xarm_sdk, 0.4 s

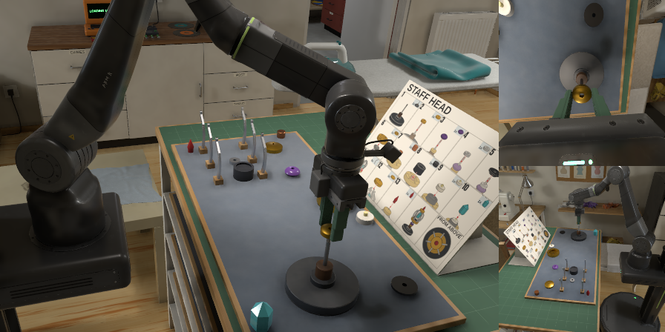R 514 -299 1024, 0 0 -100, 0 -100 0, 34. Base. Camera 146 -908 1539, 28 82 -50, 95 -30 4
arm.set_servo_cartesian([514.4, -299.4, 1023.6, 179.9, 0.2, 0.0])
arm.set_gripper_position(267)
base.move(0.0, 0.0, 0.0)

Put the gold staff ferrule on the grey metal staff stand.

arm.set_servo_cartesian([514.2, -299.3, 1014.4, 179.8, 0.2, 0.0])
arm.set_gripper_position(0)
base.move(0.0, -0.2, 0.0)
